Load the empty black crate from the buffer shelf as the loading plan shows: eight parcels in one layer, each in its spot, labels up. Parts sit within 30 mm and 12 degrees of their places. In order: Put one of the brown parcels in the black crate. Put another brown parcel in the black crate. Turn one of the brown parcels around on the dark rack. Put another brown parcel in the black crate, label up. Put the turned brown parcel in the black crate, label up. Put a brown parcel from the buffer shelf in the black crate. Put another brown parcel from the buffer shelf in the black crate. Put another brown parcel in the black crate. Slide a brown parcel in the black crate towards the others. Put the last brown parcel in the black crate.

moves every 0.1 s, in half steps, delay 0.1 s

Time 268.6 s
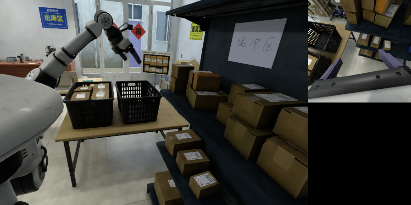C523 R473533463546577545571500429110e388549408

R544500461500512500500
R564500445500516500500e538510515
R572500436500518500500e549514519
R575500433500520500500
R575500429500522500500
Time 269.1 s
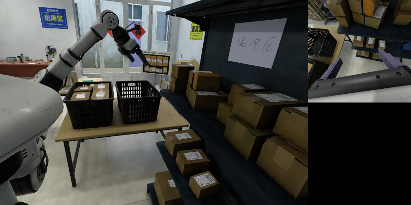C523 R488533451551577539561500421110e397551411

R575498429500522500500
R577500431500520500500
R577500431500520500500
R575500431500522500500e559500501
R575500431500522500500e574514506
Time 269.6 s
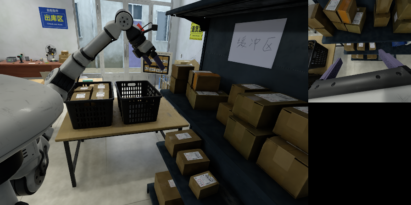C523 R509533432557577529545500411110e411549411

R575500431500520500500e575514503
R575502431500520500500
R573500432500520500500
R560498444500518498500
R544500459498512498500
